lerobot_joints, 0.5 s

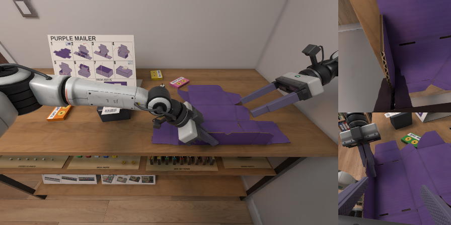R joints 81 49 -71 58 -49 94 -61, 538 -242 119, -10 79 -60, 94 -12 -31, 111. L joints 92 23 -103 103 -86 33 -8, 438 -121 29, 9 -70 -70, 99 11 1, 3. Torso joints 285. Base. Head 6 43. Camera 152 8 419, 73 7 -68, 10 -99 0
{"right_j1.pos": 80.8, "right_j2.pos": 49.4, "right_j3.pos": -70.6, "right_j4.pos": 58.4, "right_j5.pos": -48.6, "right_j6.pos": 94.1, "right_j7.pos": -61.0, "right_grip.pos": 87, "left_j1.pos": 91.7, "left_j2.pos": 23.3, "left_j3.pos": -102.5, "left_j4.pos": 102.7, "left_j5.pos": -86.1, "left_j6.pos": 33.0, "left_j7.pos": -7.6, "left_grip.pos": 2, "t1.pos": 284.9, "forward.pos": 0.0, "left.pos": 0.0, "turn_left.pos": 0.0, "pan.pos": 5.8, "tilt.pos": 42.9}

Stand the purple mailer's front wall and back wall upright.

{"right_j1.pos": 78.3, "right_j2.pos": 45.5, "right_j3.pos": -69.5, "right_j4.pos": 48.2, "right_j5.pos": -42.1, "right_j6.pos": 97.0, "right_j7.pos": -58.0, "right_grip.pos": 100, "left_j1.pos": 93.1, "left_j2.pos": 37.1, "left_j3.pos": -105.0, "left_j4.pos": 114.4, "left_j5.pos": -85.7, "left_j6.pos": 32.1, "left_j7.pos": -10.4, "left_grip.pos": 0, "t1.pos": 284.3, "forward.pos": -0.1, "left.pos": -0.1, "turn_left.pos": 0.0, "pan.pos": 5.8, "tilt.pos": 42.9}
